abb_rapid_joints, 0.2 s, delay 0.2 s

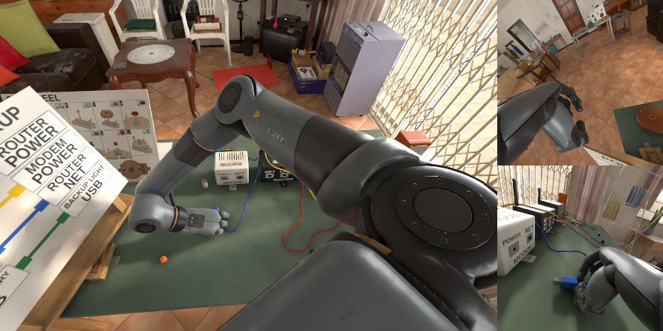R joints 85 22 -117 76 -80 97 30, 408 -142 2, 15 -39 -91, -72 -67 17, 0, tips 16 37 106, 24 51 107, 6 44 71, -13 40 64. L joints 141 100 -108 98 -100 115 -90, 459 403 500, 9 -5 -99, -18 -98 3, 7, tips 17 -30 107, 25 -62 109, 6 -44 75, -13 -40 67. Torso joints 666. Base. Head -35 50. Camera 113 -44 616, 53 -37 -77, -57 -82 0
T_ROB_R: MoveAbsJ [84.7,22.1,-117.1,76.0,-80.0,97.4,30.0], vmax, fine, tool0;
T_ROB_R: g_MoveTo 0.0;
T_ROB_R: Set_thumb [16.5,36.6,106.0];
T_ROB_R: Set_index [24.4,51.1,106.9];
T_ROB_R: Set_middle [5.6,44.0,71.3];
T_ROB_R: Set_ring [-13.1,40.0,63.7];
T_ROB_L: MoveAbsJ [141.4,100.2,-107.8,97.6,-99.8,115.1,-89.8], vmax, fine, tool0;
T_ROB_L: g_MoveTo 6.8;
T_ROB_L: Set_thumb [17.0,-29.7,107.2];
T_ROB_L: Set_index [25.3,-62.3,109.0];
T_ROB_L: Set_middle [5.6,-43.6,74.9];
T_ROB_L: Set_ring [-13.1,-40.1,66.5];
Set_torso [665.6];
Set_base [0.0,0.0,0.0];
Set_head [-35.0,50.1];

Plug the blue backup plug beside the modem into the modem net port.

T_ROB_R: MoveAbsJ [85.7,22.9,-116.7,77.3,-79.7,98.0,30.3], vmax, fine, tool0;
T_ROB_R: g_MoveTo 0.4;
T_ROB_R: Set_thumb [19.0,47.8,101.0];
T_ROB_R: Set_index [23.3,40.6,101.0];
T_ROB_R: Set_middle [5.6,44.1,66.3];
T_ROB_R: Set_ring [-13.2,40.0,59.7];
T_ROB_L: g_MoveTo 7.2;
T_ROB_L: Set_thumb [17.8,-29.0,107.6];
T_ROB_L: Set_index [25.4,-62.2,109.0];
T_ROB_L: Set_middle [5.6,-43.8,75.4];
T_ROB_L: Set_ring [-13.3,-40.4,66.1];
